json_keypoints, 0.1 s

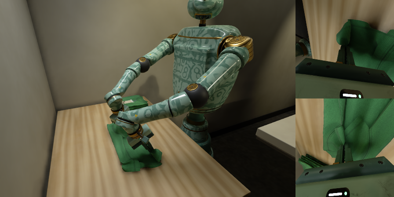R 491 -59 37, -30 -15 -94, 84 42 -33, 4. L 446 181 37, -51 6 -86, 85 -9 -51, 4. Base. Camera 717 712 560, -40 -82 -40, -90 44 0
{"right": {"points": [526.6, -40.0, 149.7, 480.8, -63.5, 40.6, 501.0, -53.5, 32.6]}, "left": {"points": [506.5, 173.8, 140.3, 455.7, 180.4, 31.1, 435.6, 182.5, 43.1]}, "base": [0.0, 0.0, 0.000]}

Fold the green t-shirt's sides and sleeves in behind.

{"right": {"points": [526.6, -40.8, 149.5, 480.5, -64.0, 40.4, 502.3, -53.3, 32.0]}, "left": {"points": [510.8, 165.7, 138.8, 457.7, 178.7, 31.5, 441.1, 182.4, 42.0]}, "base": [0.1, 0.0, 0.000]}
